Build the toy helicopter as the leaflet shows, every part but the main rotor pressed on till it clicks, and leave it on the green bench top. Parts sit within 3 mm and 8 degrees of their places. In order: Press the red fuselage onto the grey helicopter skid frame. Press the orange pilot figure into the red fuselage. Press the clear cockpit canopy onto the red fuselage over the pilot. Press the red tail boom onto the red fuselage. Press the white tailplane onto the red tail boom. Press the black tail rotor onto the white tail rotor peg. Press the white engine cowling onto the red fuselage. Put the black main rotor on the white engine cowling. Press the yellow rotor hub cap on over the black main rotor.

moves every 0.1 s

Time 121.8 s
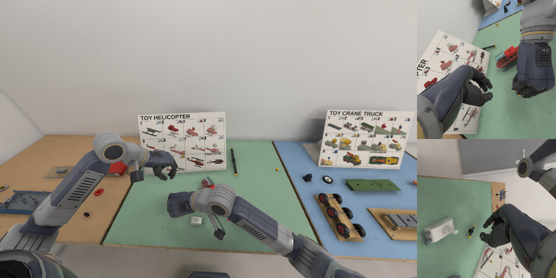C540 R469637311471575560409498458004t515533624i516560625m506544574r490541565l478539559e571628268 L459615327499600500420499440006t515464625i524443626m506442625r490460566l479461560e389603268

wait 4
R502499500 L501499499
hold
hold
hold
Lt500501500i500497500m500501499
Lt500511502i500485503m499507494
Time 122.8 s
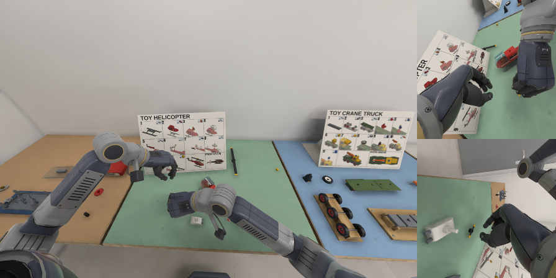C540 R469637312471574560409498458004t515533624i516560625m506544574r490541565l478539559e571628267 L459615327499600500420499440007t515464625i524442626m506442625r490460566l479461560e389603268

Lt500528503i498469503m499516475
R501500499 Lt500540500i495461499m500514460
Lt500537496i492468495m501505460
Lm501499477
hold
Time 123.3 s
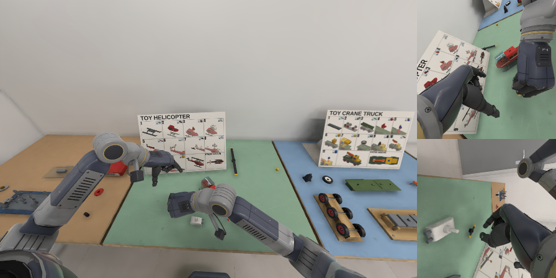C540 R469637312471574560409498458004t515533624i516560625m506544574r490541565l478539559e571628267 L459615327499600500420499440067t515509624i517397625m506457578r490460566l479461560e389603268

Lt501503499m500499497
hold
R500504500t500492500i499509500 Lt500492501i499513501
R500512503t500483500i499517500 Lt500484501i499516501
R499518505t500479500i499521500 Lt500485501i500514501
